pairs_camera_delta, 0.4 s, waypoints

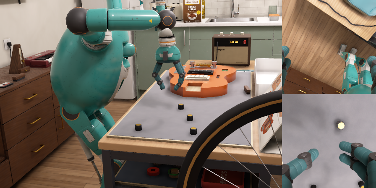R 104 -31 1313, 8 96 28, 96 1 -29, 34, tips 0 -26 146, 12 25 147, -12 25 147. L 124 -394 2209, 5 96 29, 22 27 -94, 126, tips 0 75 145, 12 -74 147, -12 -74 147. Base. Camera 1324, -4 -96 -29

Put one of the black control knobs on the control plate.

R: position x=-82 y=+60 z=-109 rotation rx=+0.1 ry=-0.1 rz=+0.3 grip=+1 thumb thumb_x=+0 thumb_y=+0 thumb_z=+0 index index_x=+0 index_y=+0 index_z=+0 middle middle_x=+0 middle_y=+0 middle_z=+0 | L: position x=+0 y=+0 z=+0 rotation rx=+0.0 ry=+0.1 rz=+0.0 | base forward=+0 left=+0 turn_left=+0.0
